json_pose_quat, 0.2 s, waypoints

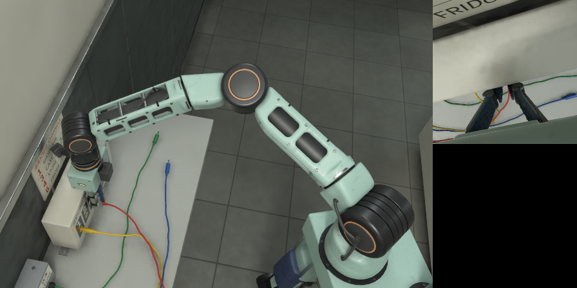R 579 -283 65, 0 0 -100, -36 -93 0, 10. Base. Camera 455 337 1123, -16 -57 -81, -98 19 6
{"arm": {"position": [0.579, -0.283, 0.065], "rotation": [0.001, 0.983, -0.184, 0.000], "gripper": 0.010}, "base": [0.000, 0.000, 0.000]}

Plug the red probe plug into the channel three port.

{"arm": {"position": [0.578, -0.283, 0.066], "gripper": 0.026}}
